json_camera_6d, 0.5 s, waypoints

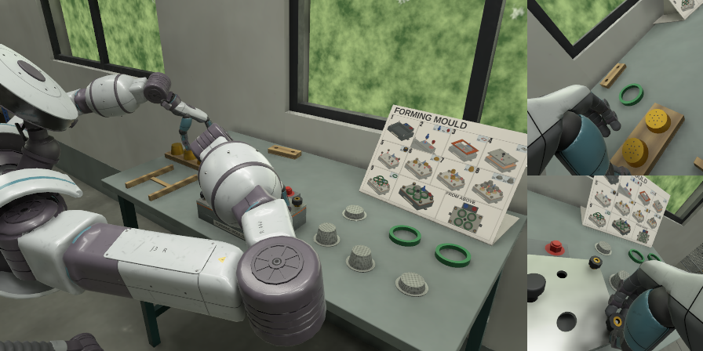R 3 112 1059, 2 89 46, 99 -9 13, 15, tips 13 41 152, 35 75 153, 9 78 153. L -243 -119 1522, 3 90 44, -90 22 -37, 60, tips 21 -18 153, 34 -98 154, 9 -98 154. Base. Camera 1511, -3 -90 -44
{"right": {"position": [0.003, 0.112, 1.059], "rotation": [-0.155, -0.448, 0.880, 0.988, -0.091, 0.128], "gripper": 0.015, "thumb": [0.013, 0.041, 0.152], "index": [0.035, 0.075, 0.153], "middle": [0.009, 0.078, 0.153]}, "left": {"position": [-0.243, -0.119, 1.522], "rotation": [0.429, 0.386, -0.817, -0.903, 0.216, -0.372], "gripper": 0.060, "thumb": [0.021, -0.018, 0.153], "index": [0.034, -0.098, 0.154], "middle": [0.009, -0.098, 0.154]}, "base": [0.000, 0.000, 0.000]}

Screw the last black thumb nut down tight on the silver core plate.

{"right": {"position": [0.005, 0.111, 1.058], "rotation": [0.103, -0.446, 0.889, 0.994, 0.018, -0.106], "gripper": 0.001, "thumb": [0.032, 0.074, 0.137], "index": [0.031, 0.062, 0.149], "middle": [0.008, 0.062, 0.146]}, "left": {"position": [-0.242, -0.119, 1.521], "rotation": [0.429, 0.386, -0.817, -0.903, 0.217, -0.371], "gripper": 0.060, "thumb": [0.021, -0.018, 0.153], "index": [0.034, -0.097, 0.154], "middle": [0.009, -0.097, 0.154]}, "base": [0.000, 0.000, 0.000]}
